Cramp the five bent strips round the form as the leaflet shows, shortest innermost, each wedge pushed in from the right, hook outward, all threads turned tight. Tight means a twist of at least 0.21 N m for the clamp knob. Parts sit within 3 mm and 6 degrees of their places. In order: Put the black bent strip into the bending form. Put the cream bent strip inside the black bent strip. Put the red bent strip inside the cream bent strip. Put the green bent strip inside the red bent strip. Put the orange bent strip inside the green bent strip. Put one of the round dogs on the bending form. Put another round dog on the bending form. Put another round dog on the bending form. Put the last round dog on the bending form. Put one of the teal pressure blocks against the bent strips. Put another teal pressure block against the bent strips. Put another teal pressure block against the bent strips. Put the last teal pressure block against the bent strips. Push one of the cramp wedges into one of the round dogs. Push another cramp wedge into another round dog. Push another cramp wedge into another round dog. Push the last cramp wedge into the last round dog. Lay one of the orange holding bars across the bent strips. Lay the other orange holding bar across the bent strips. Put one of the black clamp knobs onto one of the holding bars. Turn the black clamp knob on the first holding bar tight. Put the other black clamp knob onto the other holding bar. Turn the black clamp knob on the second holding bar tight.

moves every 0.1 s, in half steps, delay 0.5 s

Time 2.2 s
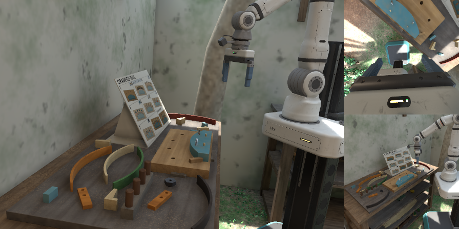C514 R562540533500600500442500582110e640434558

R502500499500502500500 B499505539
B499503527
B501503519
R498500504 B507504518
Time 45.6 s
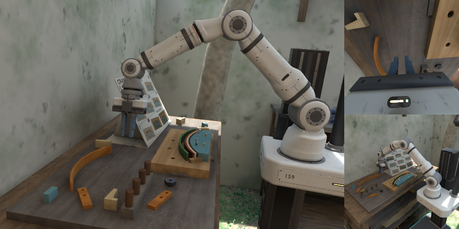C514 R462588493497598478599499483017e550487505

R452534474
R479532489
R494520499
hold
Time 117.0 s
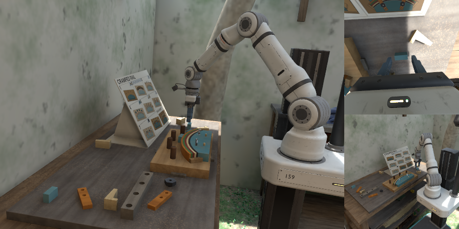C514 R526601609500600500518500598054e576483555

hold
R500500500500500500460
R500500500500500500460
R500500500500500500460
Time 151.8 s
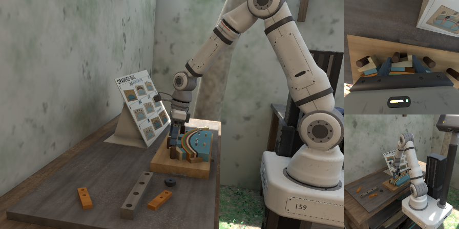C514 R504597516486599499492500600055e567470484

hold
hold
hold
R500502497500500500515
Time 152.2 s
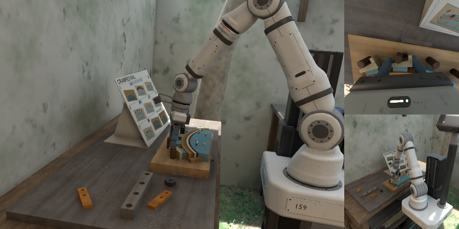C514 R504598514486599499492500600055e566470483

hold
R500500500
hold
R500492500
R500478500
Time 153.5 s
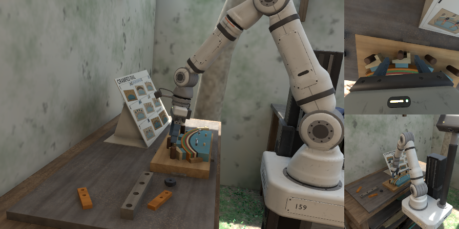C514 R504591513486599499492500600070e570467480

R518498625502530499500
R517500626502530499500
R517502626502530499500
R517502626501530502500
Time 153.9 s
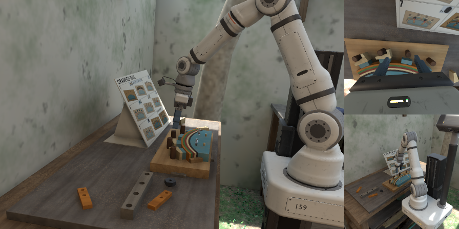C514 R507584533486599500504501600070e573468487

R517502626501530502500
R517502626502528499500
R517502626502528499500
R517504626500530500500
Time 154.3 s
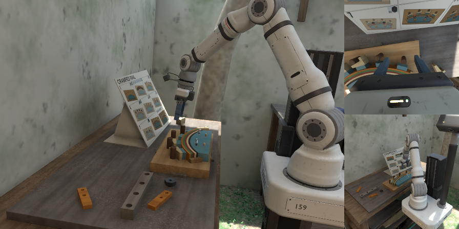C514 R510584560487599503526501597070e571474500

R517510623501530502500
R517518621503526500500
R514528603503520500500
R509542577502514499500
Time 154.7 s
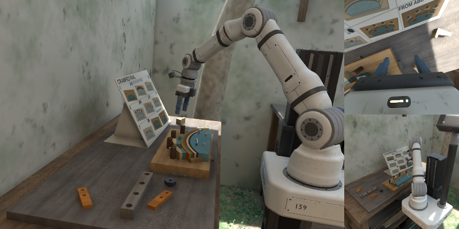C514 R514584587488599506546501589070e570485515

R504546548502508499500
R500540520
R499524506501500502500
R500510500
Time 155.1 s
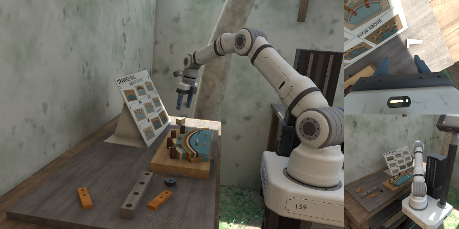C514 R517586613489599508563501577070e569502530

hold
hold
hold
hold
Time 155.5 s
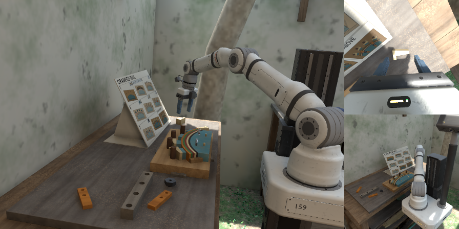C514 R519595624490599509569500573070e568517538

R497514500
R494530499
R494540499
R496536501
R499530498
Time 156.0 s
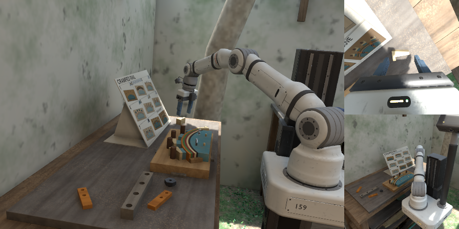C514 R519597624490599509569500573070e568517539

R499520498
R500510500
hold
R500500500
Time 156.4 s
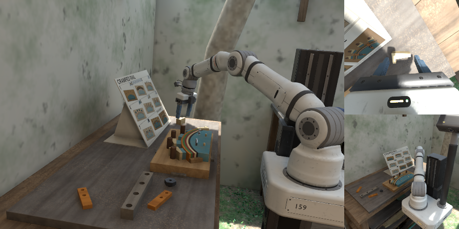C514 R518602625490599509569500573070e567520539

hold
hold
hold
R500500500500502500460
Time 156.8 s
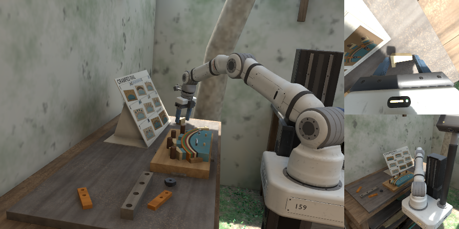C514 R518607624490599509569500573070e567522540

R500500500500502500460
R500500500502500499460
R500498500502500499460
R499498498500500500460
R499498498500500500490
R502488499500500500490
R502468499500500500490
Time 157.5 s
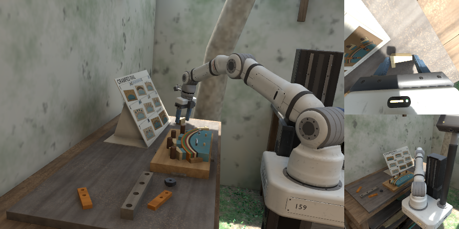C514 R518607624490599509569500572063e567522540

R501442494500504500500
R499418488500510500500
R496414468500530500500
R494428444500554500500
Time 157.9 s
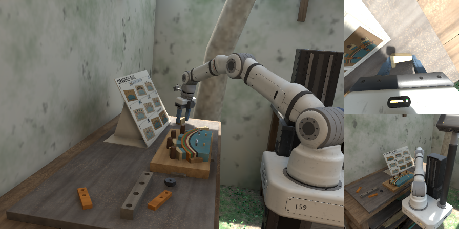C514 R518607624490599510569500572055e566522540

R494452424500572500500
R493472412500582500500
R492484408500586500500
R491488406498586501500
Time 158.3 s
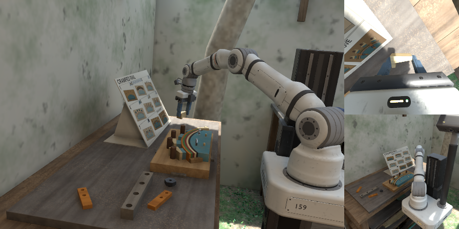C514 R518596623490599510572500570055e567516537

R492490408498586501500
R492490408497588500500
R491490406499588498500
R491492403500588500500
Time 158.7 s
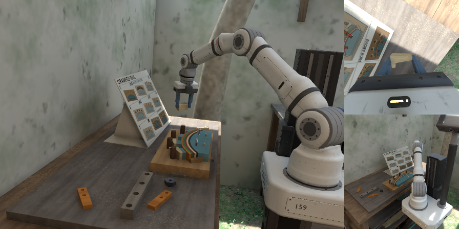C514 R517585609496599514596500529055e567498526

R491492403500588500500
R491492403500586500500
R490492405498586501500
R490492405498588501500
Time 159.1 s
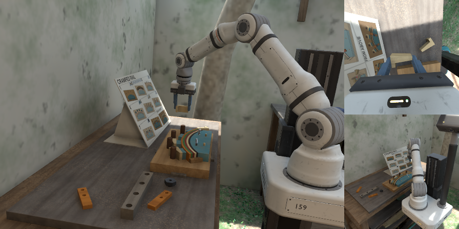C514 R515582589504599513594500466055e566487514

R490494405500586500500
R487500401500580500500
R489510410500564500500
R492522431498540501500
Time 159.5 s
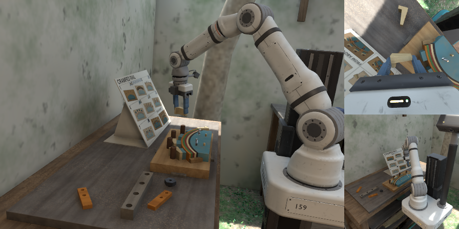C514 R513580569512599508556500417055e565480504

R494532456498520501500
R497532482
R499524496
R500512500
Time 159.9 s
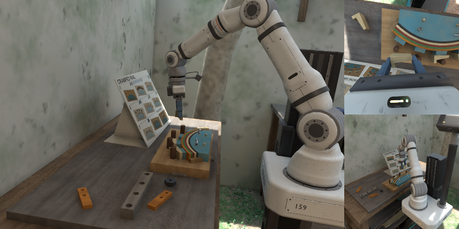C514 R510580548514599500498500400055e565475496

hold
hold
hold
R498502501
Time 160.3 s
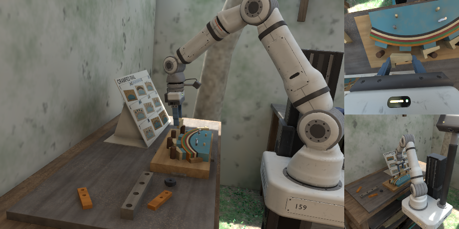C514 R509585538513599497478500402055e564475493

R497504500
R497508500
R497512500
R498516501
R498518501
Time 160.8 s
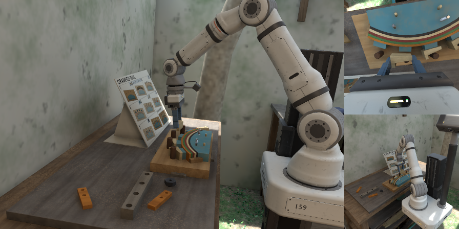C514 R509587538513599497478500402055e563475493

R500522500
R500524500
R500524500
R500522500
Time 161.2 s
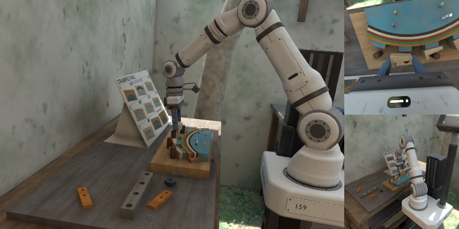C514 R509589538513599497479500402055e562476494

R502520499
R500518497
R498512494
R498506491
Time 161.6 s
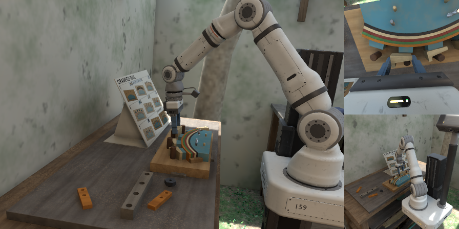C514 R509594538513599497479500402055e561478495

R497502490
R497500487
R496500488
R497500490
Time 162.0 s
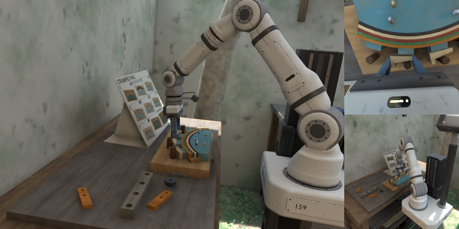C514 R509598538513599497478500402055e559479496

hold
hold
hold
R497500500500500500515
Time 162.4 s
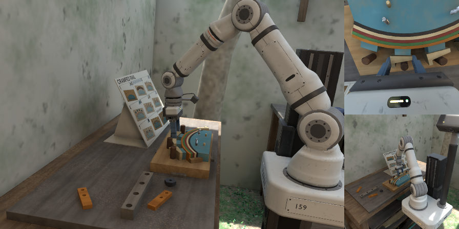C514 R508599535513599497478500402055e559479495

hold
hold
hold
R501492502
R500476500
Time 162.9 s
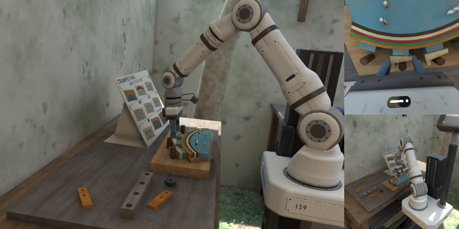C514 R508599535513599497478500402055e558479495

R502458503500498500500
R509442511500492500500
R519440531501474502500
R533454553500450503500
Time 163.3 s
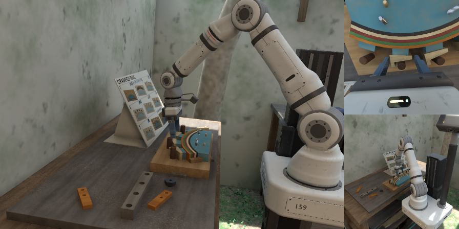C514 R508599535513599497479500402070e558479495

R541474569498428504500
R545488579499418506500
R547496580499414506500
R547500577498412504500
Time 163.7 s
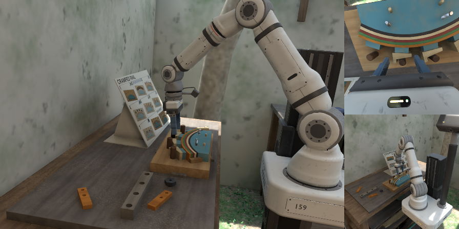C514 R508591536513599498481500402070e562476493

R545502579497410502500
R545502579497410502500
R545502579495412504500
R546502576495412504500
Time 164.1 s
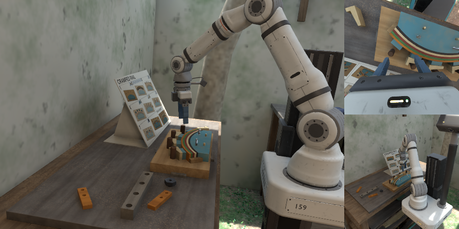C514 R516584549510599503527500404070e569473495

R546508576494410502500
R547512575496410501500
R541526567497420500500
R532546551497436500500
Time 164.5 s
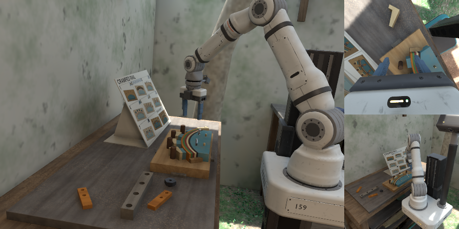C514 R526584566504600505580500440070e574474502

R520554533497458500500
R509546515499478498500
R502526503
R499510498
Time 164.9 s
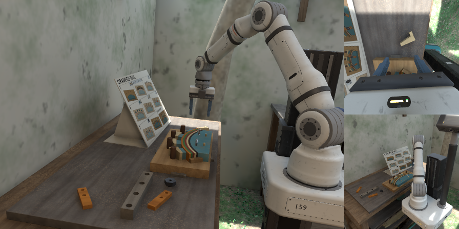C514 R536586583500600502600500500070e578479512

R500502500
hold
hold
R498514501
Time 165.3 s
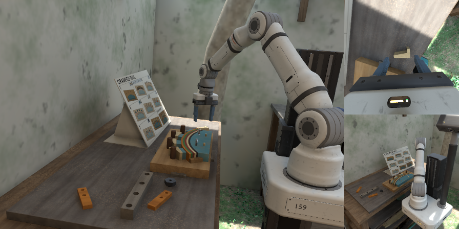C514 R541596591499600500594501533070e578486521

R498528504
R498536504
R500536500
R502528499
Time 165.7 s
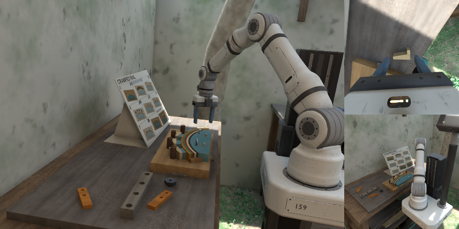C514 R541597590500600500594500534070e578486521

R500520500
R500510500
hold
hold
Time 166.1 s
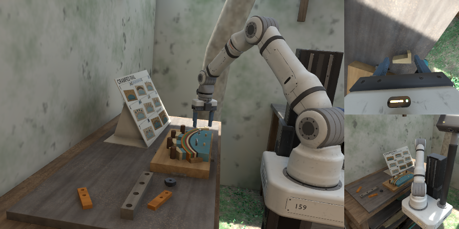C514 R541603591500600500594500534070e577489523

hold
hold
R500500500500500500460
R500500500500500500460
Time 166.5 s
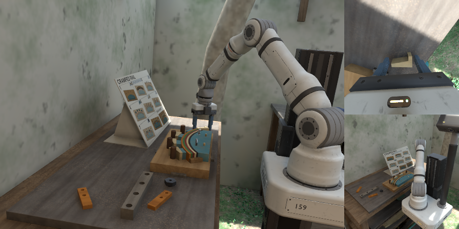C514 R541607591500600500594500534070e576491525

R500500500500500500460
R500500500500500500460
R499500498500500500460
R499500498500500500490
R500488500500500500490
R500466500500500500490
R499438496500496500500
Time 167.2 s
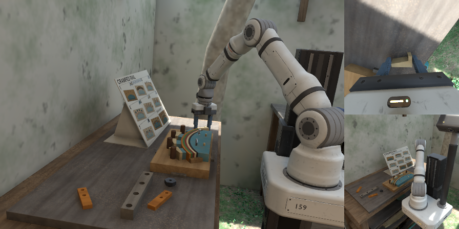C514 R541607591500600500594500534056e576491525

R495414491500486500500
R486414478500476500500
R474432460500466500500
R457454435500456500500
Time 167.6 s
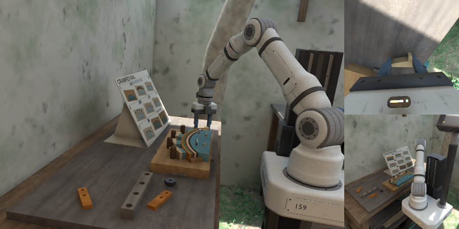C514 R541605591500600500594500534055e576491524

R444466412500446500500
R436474400499442498500
R437480402499444498500
R446492418498456501500
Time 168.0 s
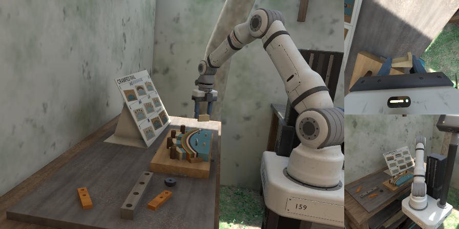C514 R539589588500600500589500545055e578483518

R462510438498470501500
R476524463500484500500
R489532486
R498526497
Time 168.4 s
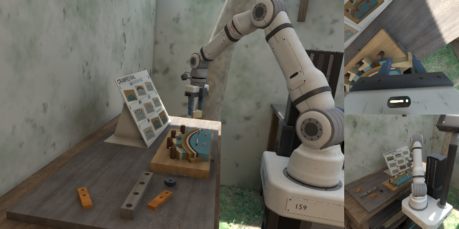C514 R527582569500600500565499576055e576476506

hold
R500502500
hold
hold
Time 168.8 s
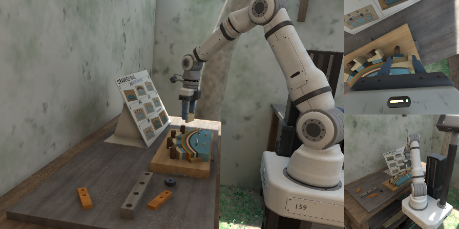C514 R520584558500600500549499587055e573473500

R500500503
R500502503497500500500
R500508503
R498514501
R500516500
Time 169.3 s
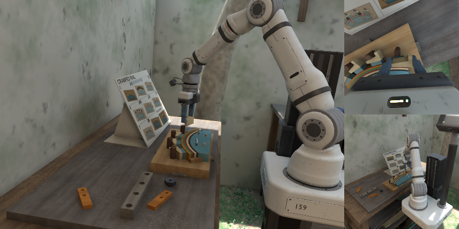C514 R520587558500600500549500587055e572474501

R500518500
R500522500
R500524500
R500524500
